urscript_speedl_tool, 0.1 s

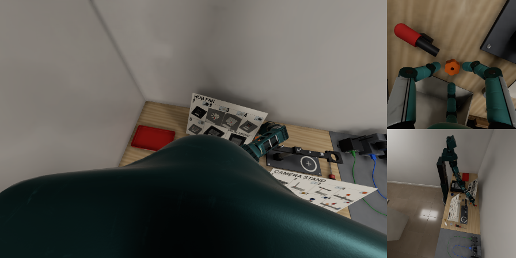R 436 804 301, 0 100 1, -35 1 -94, 52, tips 0 -34 153, 29 17 153, -30 17 152. Base. Camera 1691, 0 91 41, 100 0 0

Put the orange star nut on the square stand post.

speedl(in_tool([0.000, 0.000, 0.000, 0.00, 0.00, 0.00]), a=5)
rq_move(165)
set_thumb([0.000, 0.000, 0.000])
set_index([0.000, 0.000, 0.000])
set_middle([0.000, 0.000, 0.000])
set_base([0.000, 0.000, 0.00])
